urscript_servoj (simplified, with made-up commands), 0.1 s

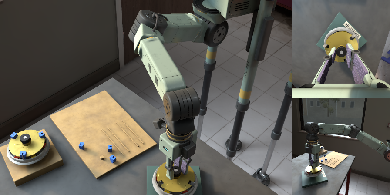R joints -19 115 -98 68 -63 92 157, 585 494 927, 0 0 -100, -95 -32 0, 28. Torso joints 574. Base. Camera 889 1048 1780, -27 -68 -68, -93 37 0
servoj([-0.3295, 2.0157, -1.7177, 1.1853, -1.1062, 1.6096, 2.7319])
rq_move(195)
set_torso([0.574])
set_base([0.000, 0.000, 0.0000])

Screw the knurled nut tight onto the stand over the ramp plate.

servoj([-0.3282, 2.0240, -1.7311, 1.1910, -1.0938, 1.5997, 2.8525])
rq_move(255)
set_base([0.000, 0.000, -0.0002])
